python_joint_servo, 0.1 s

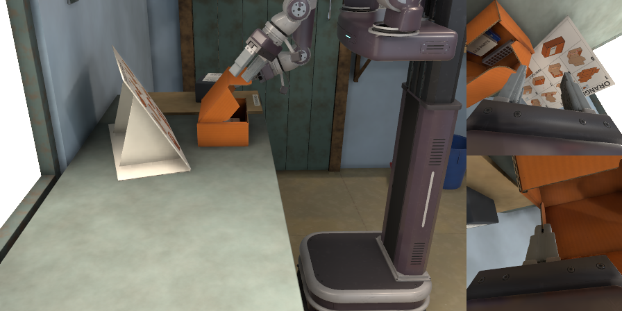R joints -35 27 85 63 38 -62 -2, 477 -42 135, 91 -2 -42, 3 100 2, 2. L joints 3 33 9 136 0 -38 -43, 467 209 232, 64 3 -77, 49 75 44, 59. Torso joints 823. Base. Camera 496 1470 574, 0 -91 -42, -100 1 -1
right.servo_j([-0.615, 0.469, 1.492, 1.102, 0.661, -1.080, -0.031])
right.gripper.move(0.002)
left.servo_j([0.050, 0.578, 0.160, 2.367, -0.005, -0.661, -0.756])
left.gripper.move(0.059)
torso.move(0.823)
base.move(0.000, 0.000, 0.000)

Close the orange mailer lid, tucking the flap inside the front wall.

right.servo_j([-0.615, 0.471, 1.492, 1.100, 0.663, -1.083, -0.029])
right.gripper.move(0.000)
left.servo_j([-0.005, 0.539, 0.030, 2.261, 0.049, -0.187, -1.051])
left.gripper.move(0.063)
